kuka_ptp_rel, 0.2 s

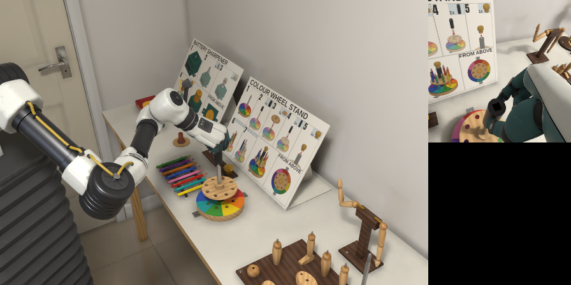R joints -12 57 119 16 -81 108, 418 -485 1030, 36 11 -92, 26 -97 -1, 10, tips 15 29 124, 15 64 125, 7 45 63, -10 43 56, -22 42 51. Torso joints 451. Base. Camera -478 -1055 1746, 70 45 -55, 52 -86 -5

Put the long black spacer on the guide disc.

PTP_REL {A1 0.56, A2 -2.65, A3 -1.14, A4 -1.86, A5 0.38, A6 -1.82}
GRIP(0.0)
